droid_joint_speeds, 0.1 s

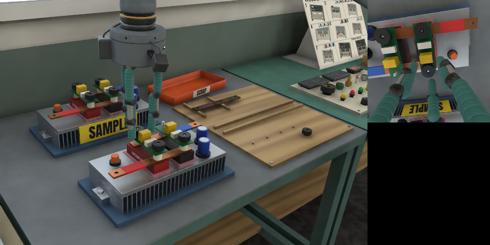R joints 28 30 49 74 -18 67 -21, 443 -455 126, 1 1 -100, 82 57 1, 41. Torso joints 802. Camera 829 139 494, -58 -68 -45, -78 63 6

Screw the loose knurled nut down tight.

[0.03, -0.02, 0.02, -0.05, -0.01, 0.03, -0.02, 0.68, 0.000]
